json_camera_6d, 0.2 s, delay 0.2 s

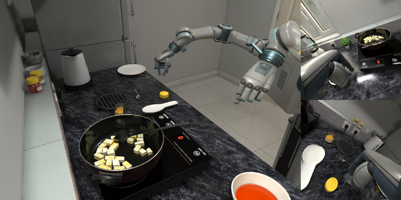R 58 -143 1149, -3 89 45, -100 -1 -5, 0, tips 16 33 120, 17 56 121, 7 35 86, -9 31 77, -18 32 70. L 280 -1 677, -19 77 61, 63 -38 67, 0, tips 16 -33 120, 17 -56 121, 7 -36 85, -9 -31 77, -18 -32 70. Camera 592, -3 -86 -50
{"right": {"position": [0.058, -0.143, 1.149], "rotation": [0.044, 0.455, -0.890, -0.999, -0.007, -0.053], "gripper": 0.000, "thumb": [0.016, 0.033, 0.120], "index": [0.017, 0.056, 0.121], "middle": [0.007, 0.035, 0.086], "ring": [-0.009, 0.031, 0.077], "little": [-0.018, 0.032, 0.070]}, "left": {"position": [0.280, -0.001, 0.677], "rotation": [-0.752, -0.515, 0.412, 0.631, -0.384, 0.674], "gripper": 0.000, "thumb": [0.016, -0.033, 0.120], "index": [0.017, -0.056, 0.121], "middle": [0.007, -0.036, 0.085], "ring": [-0.009, -0.031, 0.077], "little": [-0.018, -0.032, 0.070]}}

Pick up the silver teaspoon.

{"right": {"position": [-0.017, -0.101, 1.176], "rotation": [0.048, 0.435, -0.899, -0.997, -0.036, -0.071], "gripper": 0.005, "thumb": [0.015, 0.030, 0.122], "index": [0.015, 0.065, 0.123], "middle": [0.007, 0.036, 0.086], "ring": [-0.009, 0.032, 0.078], "little": [-0.018, 0.032, 0.070]}, "left": {"position": [0.279, 0.017, 0.655], "rotation": [-0.847, -0.469, 0.251, 0.475, -0.453, 0.755], "gripper": 0.005, "thumb": [0.015, -0.030, 0.122], "index": [0.015, -0.065, 0.123], "middle": [0.007, -0.036, 0.087], "ring": [-0.009, -0.031, 0.078], "little": [-0.018, -0.032, 0.071]}}
